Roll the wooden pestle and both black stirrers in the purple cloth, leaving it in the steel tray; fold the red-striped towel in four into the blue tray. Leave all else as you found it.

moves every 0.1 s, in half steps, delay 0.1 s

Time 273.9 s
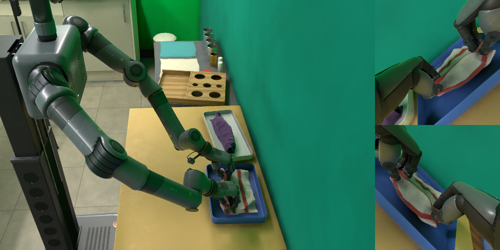C537 R548759474522597507593477527001t517532624i524549625m506549626r487548621e453665430 L547759507525597493404525514000t517462623i524444624m506447625r487451621e454675568

R496504498 L498504504502500502500
hold
hold
hold
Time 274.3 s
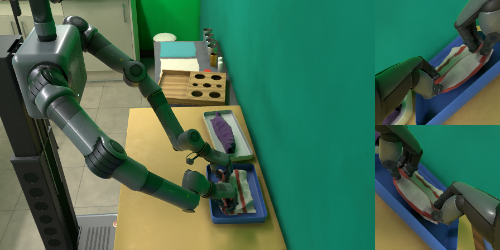C537 R547760474521598507594478527001t517532624i524549625m506549626r487548621e453665430 L546760507523597494404524514000t518462623i524444624m506447625r487451621e453675568

hold
Rt501510497i500498499m500501498r500505500 L500500502t500495498i500501499m500500499r500495501
R500498498t500499499i501511501m500511500r499512500 Lt500506500i501492500m500490499r499490501
Rt500492500i502518501m500518500r498520500 L502498502t499513501i501487501m500487500r498477502
Rt500490500i502519500m500515499r498518501 Lt499515501i501486501m500488499r498483500e497508506
Ri501515500m500511499r499510500 Li501492501m500486500
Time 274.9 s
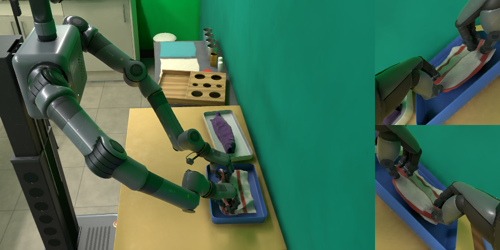C537 R547759474521598507594478527009t517532623i524557626m506558625r486558621e453664430 L546759507523597494404524514011t517466623i525438624m506440624r486441622e454674568

R498498502t500496500i501507499m500506499r500505499 Lt500505500m500492500
R498494502t500499500i500502499r500502499 L500496500t500501500m500496501r500499499
R498486500 L500486500m500501501
R498472500 L498470500
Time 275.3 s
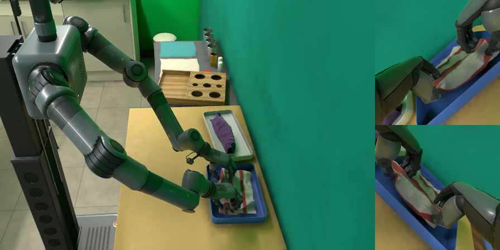C537 R546759474521598507594478527030t517523623i526570625m506569624r485569621e453664429 L546759507523597494404524514031t517477623i526430625m506428624r485430621e454675569

R494454497 L496452498m500501500
R488438497 L492436499
R477436490 L482432504
R464440480500502502500 L467436511e526446559
